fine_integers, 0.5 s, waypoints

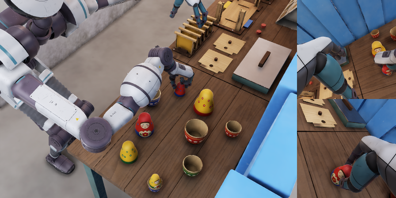R 679 288 56, -1 0 -100, 83 56 0, 22, tips 22 27 153, 23 84 155, 9 55 83. L 614 426 341, 0 0 -100, -100 0 0, 119, tips 21 13 152, 30 -130 154, 6 -130 154. Camera 1009 -664 1135, -31 57 -77, 88 48 0
67872,28836,5551,-14664,-27698,12,2199,2186,2724,15306,2270,8436,15495,913,5490,8312,61445,42578,34080,22217,-22206,-1,11900,2135,1349,15194,2996,-12958,15361,579,-13009,15449

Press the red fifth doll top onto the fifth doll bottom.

69696,20822,9653,-14662,-27700,7,718,2158,3348,15217,2289,7823,15377,909,5488,8284,61433,42573,34090,22210,-22210,-8,11900,2135,1349,15194,2996,-12958,15361,579,-13008,15449
